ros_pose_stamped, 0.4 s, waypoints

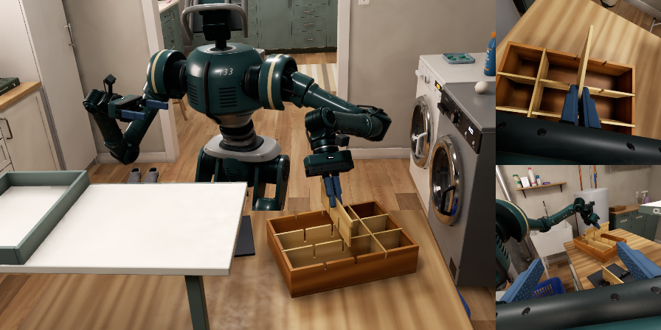R 354 -67 1177, -4 100 -7, 100 5 9, 110. L 450 511 1030, 51 35 -79, 57 -82 0, 4. Base. Camera 1417 771 1632, -80 -41 -44, -42 90 -7
right_pose: {position: {x: 0.3536, y: -0.0669, z: 1.1767}, orientation: {x: -0.483, y: -0.549, z: -0.493, w: 0.472}}
right_gripper: {position: 0.1100}
left_pose: {position: {x: 0.4498, y: 0.5106, z: 1.0297}, orientation: {x: -0.902, y: -0.283, z: -0.312, w: 0.095}}
left_gripper: {position: 0.0041}
base: {forward: 0.0000, left: 0.0000, turn_left: 0.000}

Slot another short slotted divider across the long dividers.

right_pose: {position: {x: 0.3535, y: -0.0668, z: 1.1767}, orientation: {x: -0.483, y: -0.549, z: -0.493, w: 0.471}}
left_pose: {position: {x: 0.4489, y: 0.5198, z: 1.0017}, orientation: {x: -0.900, y: -0.308, z: -0.292, w: 0.098}}
left_gripper: {position: 0.0001}
